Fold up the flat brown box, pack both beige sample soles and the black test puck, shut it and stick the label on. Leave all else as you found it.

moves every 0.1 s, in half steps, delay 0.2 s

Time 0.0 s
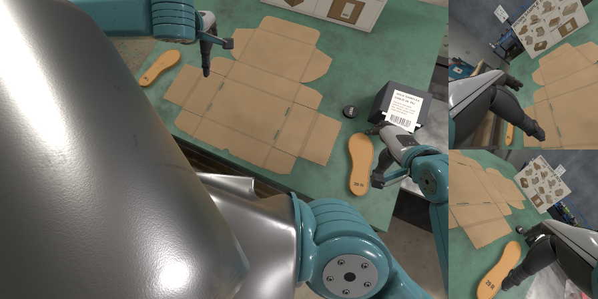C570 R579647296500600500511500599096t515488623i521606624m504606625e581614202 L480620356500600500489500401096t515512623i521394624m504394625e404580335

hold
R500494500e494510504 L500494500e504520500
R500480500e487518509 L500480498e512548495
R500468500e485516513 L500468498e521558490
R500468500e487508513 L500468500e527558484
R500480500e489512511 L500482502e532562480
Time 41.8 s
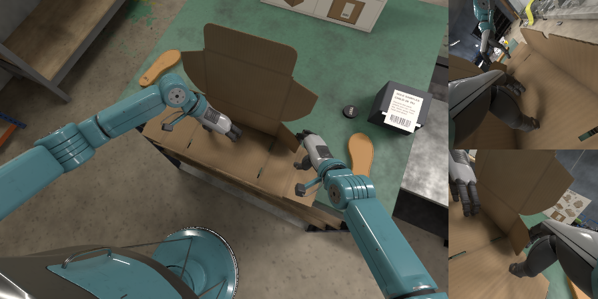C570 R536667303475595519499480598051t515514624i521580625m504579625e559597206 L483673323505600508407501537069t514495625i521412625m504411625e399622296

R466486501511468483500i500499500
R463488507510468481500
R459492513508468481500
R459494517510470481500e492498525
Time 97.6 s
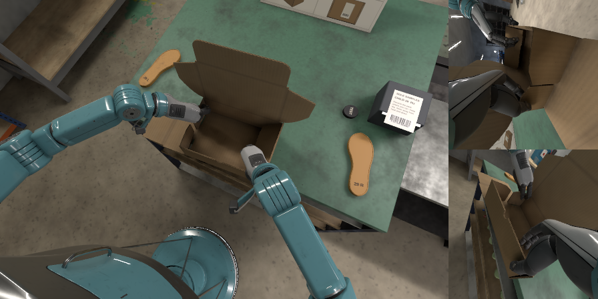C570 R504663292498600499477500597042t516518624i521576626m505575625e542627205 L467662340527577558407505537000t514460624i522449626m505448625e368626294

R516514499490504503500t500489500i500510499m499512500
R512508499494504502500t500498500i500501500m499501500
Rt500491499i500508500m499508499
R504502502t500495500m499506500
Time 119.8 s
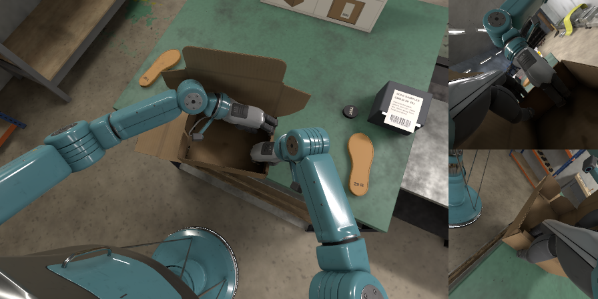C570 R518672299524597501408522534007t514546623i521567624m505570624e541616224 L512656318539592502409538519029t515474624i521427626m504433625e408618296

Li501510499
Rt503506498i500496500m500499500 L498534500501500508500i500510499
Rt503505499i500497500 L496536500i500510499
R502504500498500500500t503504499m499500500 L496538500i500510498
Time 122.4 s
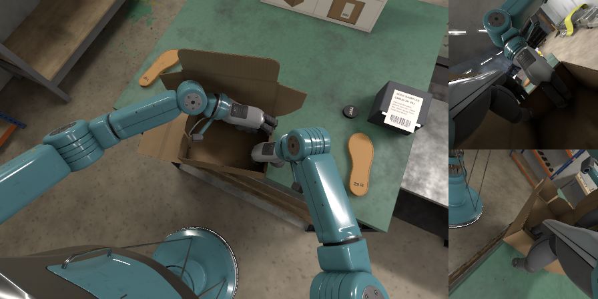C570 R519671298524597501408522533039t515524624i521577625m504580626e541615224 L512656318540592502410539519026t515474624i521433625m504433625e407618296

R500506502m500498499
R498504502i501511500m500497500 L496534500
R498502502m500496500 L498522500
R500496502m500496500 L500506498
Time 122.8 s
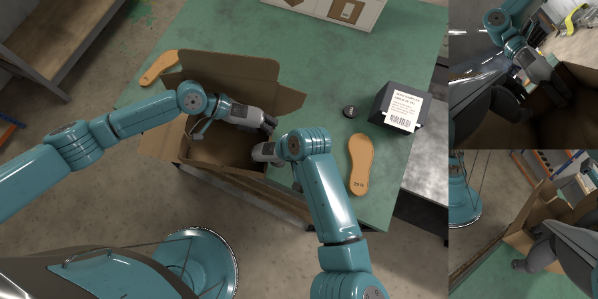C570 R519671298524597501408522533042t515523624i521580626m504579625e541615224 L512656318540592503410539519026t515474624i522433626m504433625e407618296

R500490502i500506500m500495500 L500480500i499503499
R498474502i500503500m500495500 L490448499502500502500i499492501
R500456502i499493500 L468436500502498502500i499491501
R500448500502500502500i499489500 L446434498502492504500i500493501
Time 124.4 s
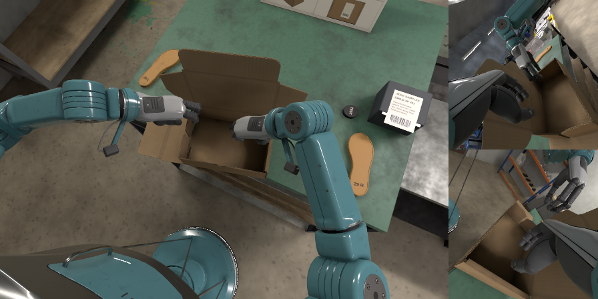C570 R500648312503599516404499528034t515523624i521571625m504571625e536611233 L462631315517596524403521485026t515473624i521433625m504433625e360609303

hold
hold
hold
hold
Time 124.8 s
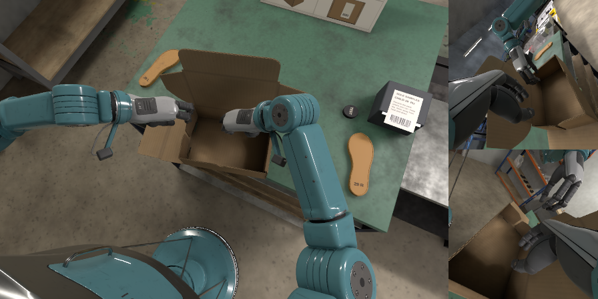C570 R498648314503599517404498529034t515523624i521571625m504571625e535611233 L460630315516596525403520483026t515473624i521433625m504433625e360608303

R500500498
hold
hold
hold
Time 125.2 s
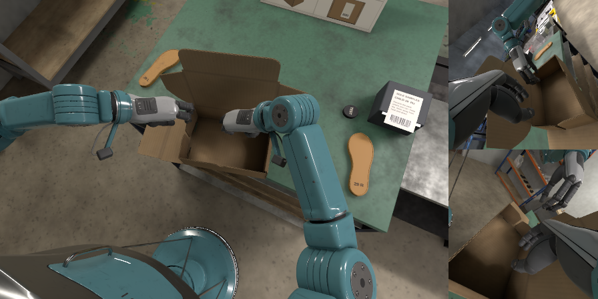C570 R498648313503599517404498529034t515523624i521571625m504571625e535611233 L460630315516596525403520483026t515473624i521433625m504433625e360608303

R502508500t500494500i500506500m500506500 L460518501492486503500t500506500i500494500m500494500
R504518500t500488500i500511500m500512500e502500498 L420536500485472507500t500510500i500490500m500490500e432492477
R502524500t500487500i500512500m500512500 L404548495481466507500i500491500
R504524500 L413550487481466507500
R504526500 L425554480483466507500
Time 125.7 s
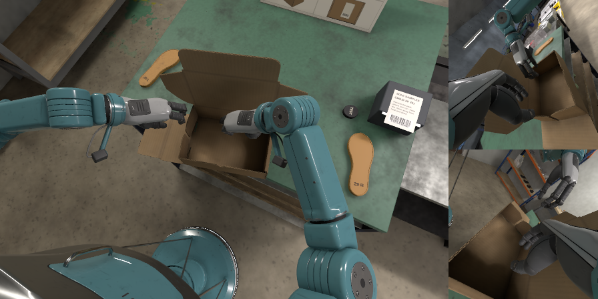C570 R498650313503599517404498529049t515515624i521579626m504579625e535612233 L449635315510597520406516470039t515480624i521426625m504426625e349607299

R502528500 L434558477485466507500
R500528500 L440566469488466503500
R500528500 L447572464492464501500
R500528500 L455580462494464500500
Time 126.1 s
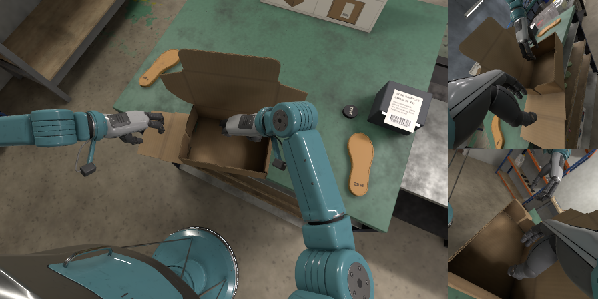C570 R499656313503599517404498529060t515509624i521584625m504584625e534614232 L434647311503599510416508446045t515483624i521423625m504423625e338608291

R500532500 L463584463494466500500
R500536500 L467582457494466500500
R498542500 L470574453496466500500
R500548500 L477556458498474500500
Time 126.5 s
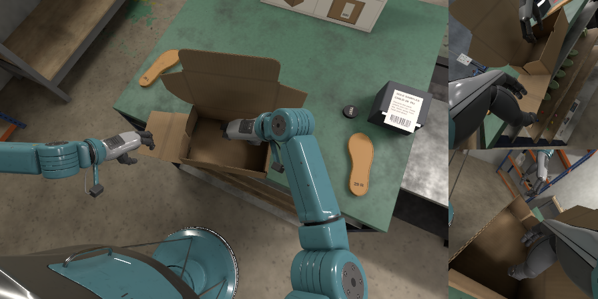C570 R499662313503599517404498529060t515509624i521584625m504584625e533616232 L424664302501600505433505426045t515483624i521423625m504423625e333615282

R500552500 L484538471502482498500
R500542500 L494530494506486498500e503518486
R500530500 L503528512508490499500
R500516498500506500500 L506516531508496497500
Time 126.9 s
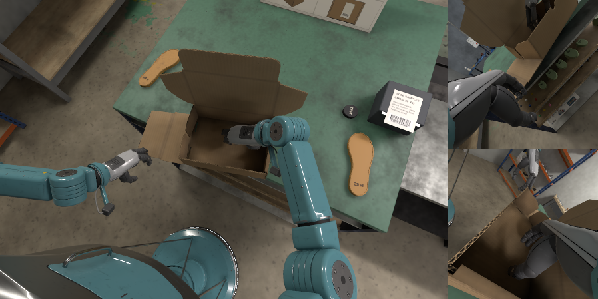C570 R499672313503599517404498529060t515509624i521584625m504584625e530620232 L420675295502600505447505415045t515483624i521423625m504423625e333621276

R500516496500512500500t500501500 L503508540508500497500
R501514492500516502500t501502500 L498506552506502498500m500498501
R499514488498518502500t503502501i501500500 L494506556504504498500m500496501
R497514484498520502500t504503501i502500500 L494506556502504496500
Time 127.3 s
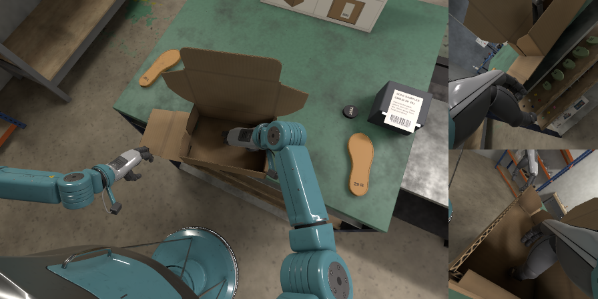C570 R499673314504598518406498534061t512508624i520584625m504584625e531621230 L421677301504599512450512415044t515483624i521423625m504426624e333621277

R497514486498520500500t506502501 L496506552504504496500m499496501
R497514488498518502500 L497504542508504495500
R499516490498516502500t508502500 L494502528515504491500m499497501
R499518492498510502500 L490500505525502488500
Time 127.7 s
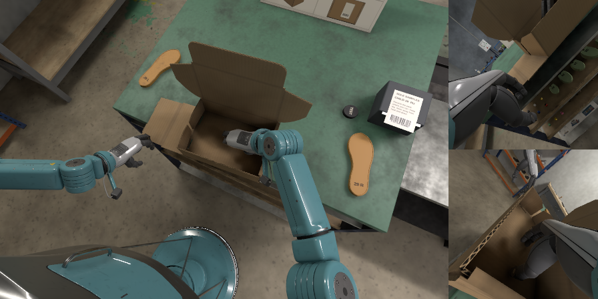C570 R498673312507598517412498547061t511509624i521585625m504584625e533623225 L420678312507599516447517417046t515483624i521423625m504423625e332618278

R501520492t510502500i500499500 L487500485531502484500
R501522492 L492498479533502483500m500501500
Rt511502501i500498501 L495496490535502483500e489514467
Rt512502501 L500492500535502483500
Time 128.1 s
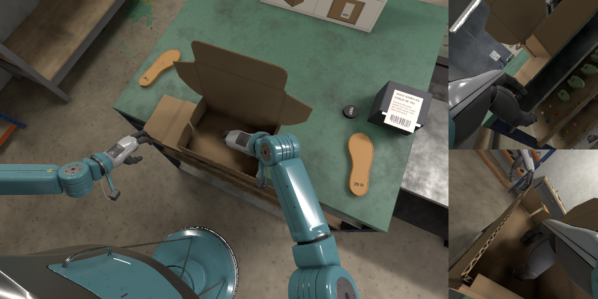C570 R498673311507598517414497552060t511509624i522585625m504584625e533624224 L418678312517593533448537423047t515483624i521423625m504421626e328619271

L503490510535502485500
Rt513502501i500498500 L504488522535500485500
L506488529533500485500
Rt513502501 L506492521521502490500
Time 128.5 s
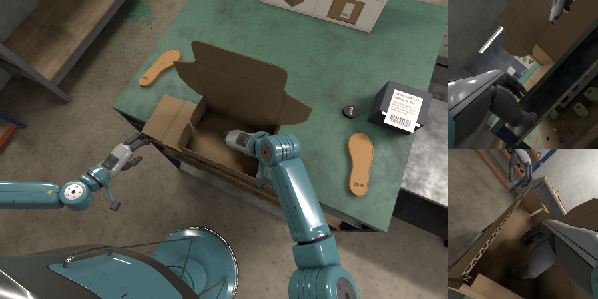C570 R498673311507598517414497551060t512509624i522585626m504584625e533624224 L418675314528579555453561436046t515483624i521423625m504422626e328623266

Rt514502500 L503496508
L502498502502500500500
Rt514502500
Rt514502500i499498500
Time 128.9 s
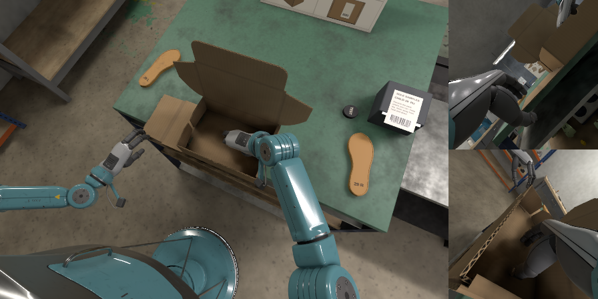C570 R498673311507598517414498551060t513509624i522585626m504584625e533624225 L419674317533570564457571445046t515483624i521423625m504422626e329624265

Le499506484
Le499516464
Rt513502500 Le500522450
Le502524444
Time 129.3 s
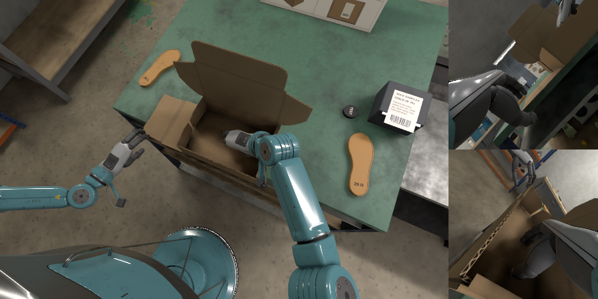C570 R498673311508598517414498551060t515509624i521584626m504584625e533623225 L419674317532569564457571445046t515483624i521423625m504422626e329626261

Le505526442
Ri500498499 Le509526438
Le515528437
Le514522449
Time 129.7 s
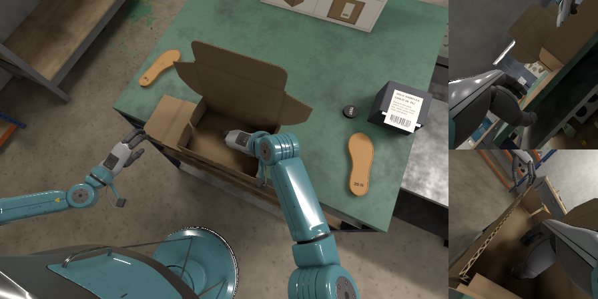C570 R498673311508598517414498551060t515509624i521584625m504584625e533624225 L419674317532570564457571445046t515483624i521423625m504422626e330631249

Ri500501501
hold
Ri500502501
hold
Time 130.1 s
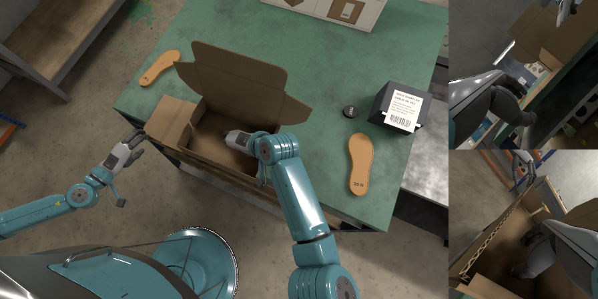C570 R498673311508598517414498551058t516510624i521582625m504584625e533624225 L419674317532570564457571445046t515483624i521423625m504422626e331634243

Rt512501501i500503500
Rt511501501 L507504515506496494500
Ri501503500 L515508533517490487500
Rt511501500i500501500 L524508546519490485500
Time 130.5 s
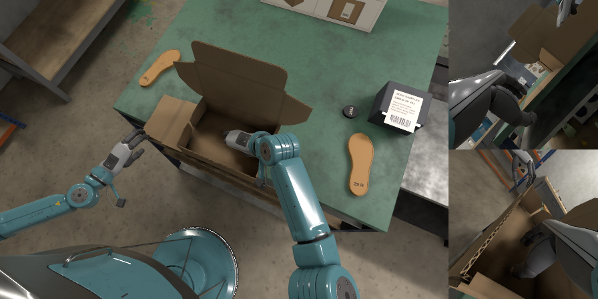C570 R498673311508598517414498551060t516510625i521584626m504584625e533624225 L420674318533568566458573445046t515483624i521423625m504422626e333635242

Rt511501500i500499500 L530504554513496491500
Ri500499500 L528496554502500496500
Rt510500500 L522488550496502498500
L515468535490504497500
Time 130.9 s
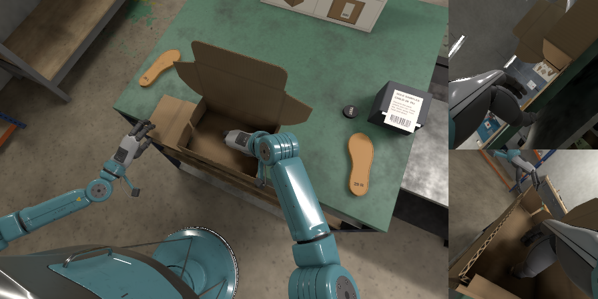C570 R498673311508598517414499551060t516509625i521585626m504584625e533623225 L425674329534559573466580451046t515483624i521423625m504422626e342641246

L509442519484504499500
L510426507480508500500
L512430503480514504500
Ri500499500 L518442501479520510500
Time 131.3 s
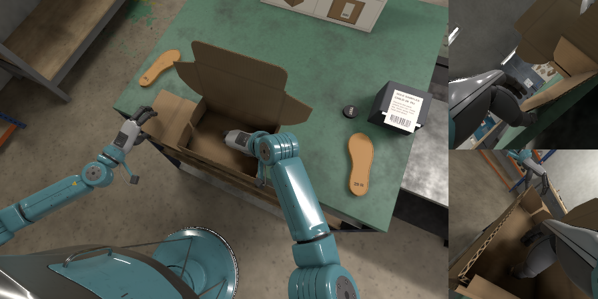C570 R498673311508598517414498551060t516509624i521585625m504584625e533624225 L428664333537566565465575444047t515484624i521423625m504422626e340639251

Rt509501500 L524454500477524514500
L530460496477526518500
L533464493479528518500
L535468491480528519500
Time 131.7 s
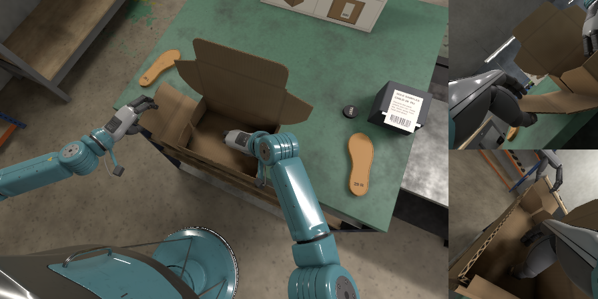C570 R498673311508598517414498551060t516509624i521585625m504584625e533624225 L433653332540578548449562441047t515485624i521423625m504422626e332624271

Ri501498500 L537472491480530519500
L535474489487532517500t500498500
Rt508501501 L533476487493534513500
L533478485495536512500
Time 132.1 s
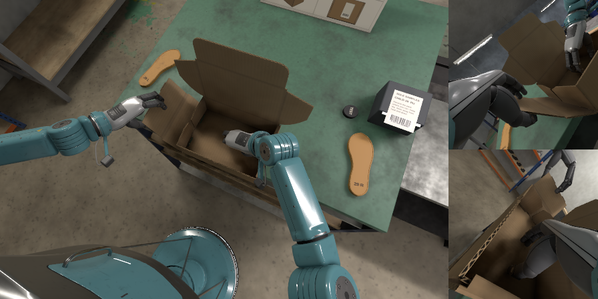C570 R498673311508598517414498552060t516509624i521585625m504584625e533624225 L440647329537588531430548447047t515484624i521423625m504422626e334611286

L537480483497538512500
L538482481497536514500
Rt508501500i500499500 L540486479497536514500t500498500
L542490477499536512500t500498501
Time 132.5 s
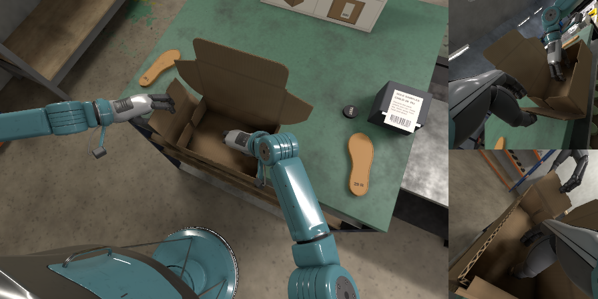C570 R498673311508598517414498552060t516509625i522584625m504584625e533624225 L447643325535592520414540467047t515484624i521423625m504422626e338603294

L544492477501538510500e541472535
L546496476505538508500e546478534
L552498474510536507500t502499500
Ri499500500 L554500472510536505500
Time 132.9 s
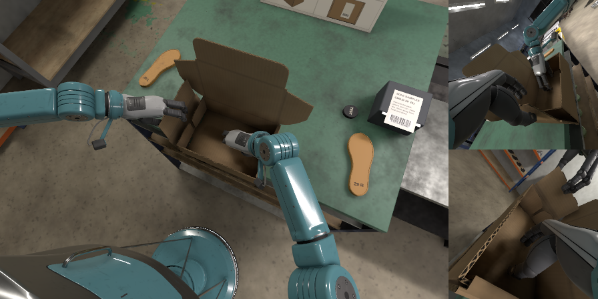C570 R498673311508598517414498552060t516509624i521584625m504584625e533623225 L455641320532594512406533492046t514483625i521423625m504422626e347597302

Rt508502500 L556500472510534503500
L558502476506528496500
L562506479501518486500
L549496488497512484500t501496499
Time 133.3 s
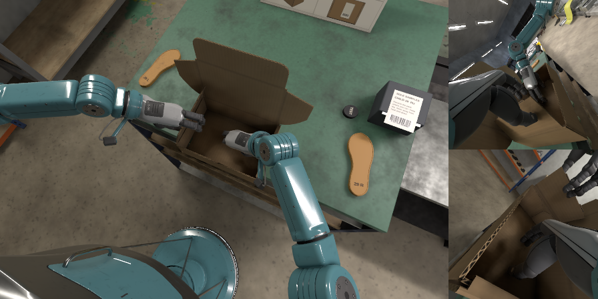C570 R498673311508598517414498551060t515509624i521584625m504584625e533624225 L467641314533594511406531517049t515486625i521423625m504422626e358598306

L526478498495508486500t501495499
L501456510497504490500t501495499
L483442517
L456452529502500500500
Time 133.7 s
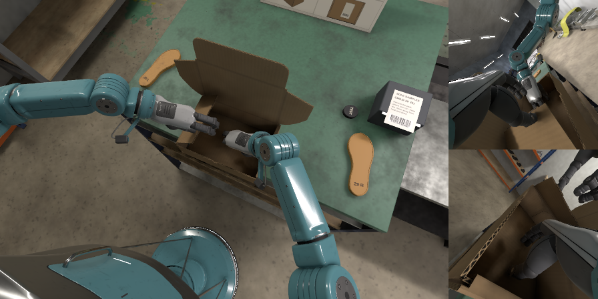C570 R498673311508598517414498551060t515509624i521584625m504584625e533624225 L473637313543590507411540522046t515484624i521423625m504422626e361599307

Ri501500500 L428480543504500506500
Rt508501501 L410500551503500510500t500501500e439480479
L403504555503500510500t500502500e440482475
L404504553503500508500e442486473
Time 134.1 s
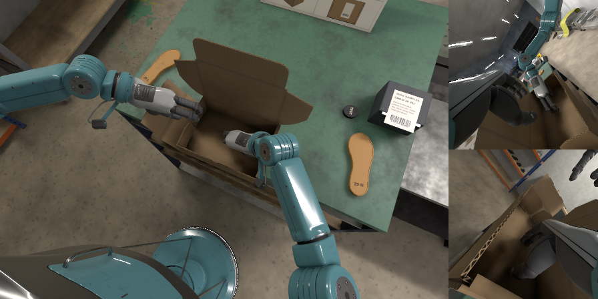C570 R498673311508598517414498552060t515509624i521584625m504584625e533624225 L459630321540591509410537523044t516481624i521423625m504422626e351595304

L404508551503500508500e446488472
L404516553504498504500e450492470
L406526551504496500500e450496466
L408540549504494498500e456500467
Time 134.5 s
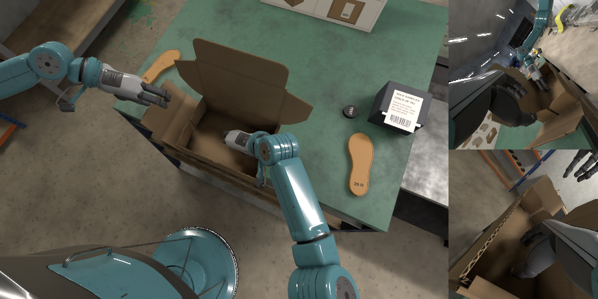C570 R498673311508598516414498552060t515509624i521584625m504584625e533623225 L438632332536593511408532524046t516483624i521423625m504422626e339592298

L412548547506492496500
L435540533
Ri499500500 L471520516
hold
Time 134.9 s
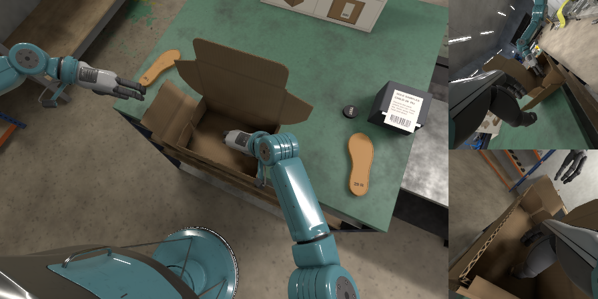C570 R498673311508598516414499552060t515509624i521584625m504584625e533623225 L421640340537591516408534521046t516483624i521423625m504422626e332593292

Rt507501501
hold
hold
Rt507501500
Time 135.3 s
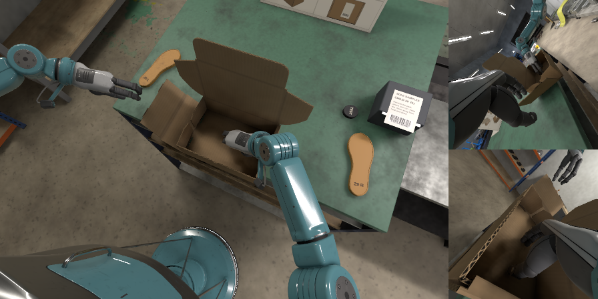C570 R498673311508598516414499552060t515509625i521584625m504584625e533623225 L420641341537592516408533521046t516483624i521423625m504422626e332593292

Ri501500500 L504502502
Rt502501500i500498500m500499500
Rt501506500i500495500m500498500
Rt501505500i500496500
Rt501504500i501497500 L502500502
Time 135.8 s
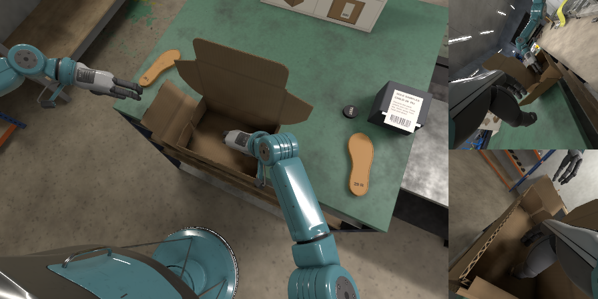C570 R498673311508598516414499552060t515509624i521584625m504584625e533623225 L420641341537592516408533521046t516483624i521423625m504422626e332593292

Rt502502500i501499500m500501500 L504508506500500496500
L509542519495500488500
L514574527488500477500
Rt502501500i501500500 L525582520486504477500
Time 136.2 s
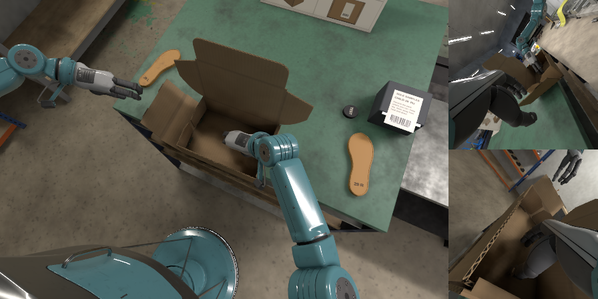C570 R498673311508598516415498552059t513509624i520583625m504583625e533624224 L421642342539591516409535521046t516483624i521423625m504422626e333596293

L536566505487508481500
L549526490489510491500
L560488483490510497500e531502518
Rm500501500 L566468481492508501500
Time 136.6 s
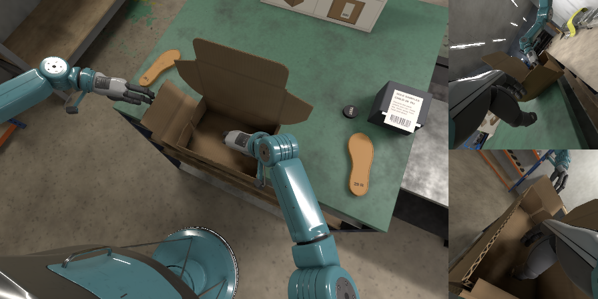C570 R498673311508598516415498552059t513509624i521583625m504583625e533624224 L429656343553585504417551520046t516483624i521423625m504422626e344608295

L566468479494508502500m500501499
L568478481494508500500
L570488483494510500500m501501499
L569496485492512501500
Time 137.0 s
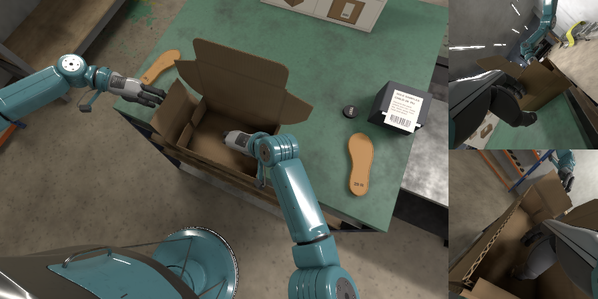C570 R498673311508598516415498552060t513509624i521583625m504584625e533624224 L440650339553585498418552523045t516483624i521423625m504423625e350607299

Rt502501501 L565504485494512502500m501499500e557504520
L559516485496510504500
L551526484499508508500
L545534483503506514500m499500500
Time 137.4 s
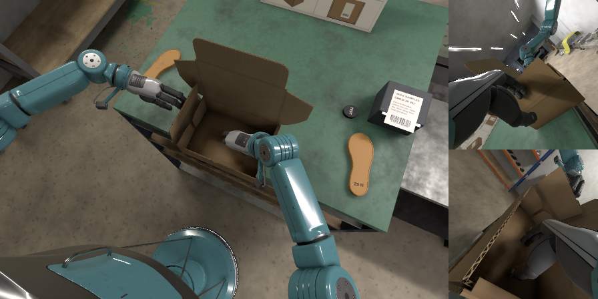C570 R498673311508598516415498552060t513509624i521583625m504584625e533624224 L456650334551585489419552528045t516483624i521423625m505423625e362608303

L537532485507502517500m499500501
L525524492505500512500i500497501
hold
hold
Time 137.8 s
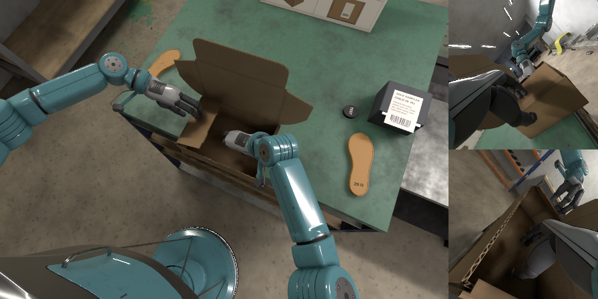C570 R498673311508598516415498552060t513509624i521583625m504584625e533624224 L463656331543590490416544531045t516483624i521424625m504423625e368609305

L500504502
L500506502504500504500i500501500m500499500
L504516502511498515500
L506524502516498527500
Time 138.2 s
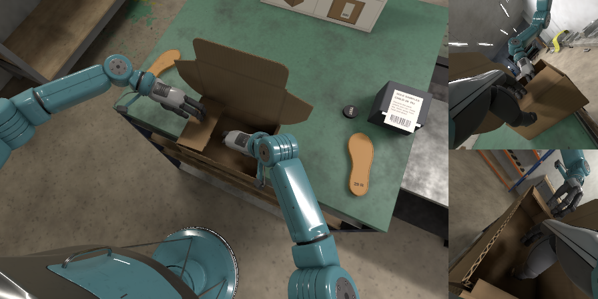C570 R498673311508598516415498552060t513509624i521583625m504584625e533624224 L463656331542590490415543531046t516483624i521422626m504423625e369608305

L508526505520498532500e517462519
L508526505520500532500i500501499e523460518
L504528504515504533500
L500530506511506533500
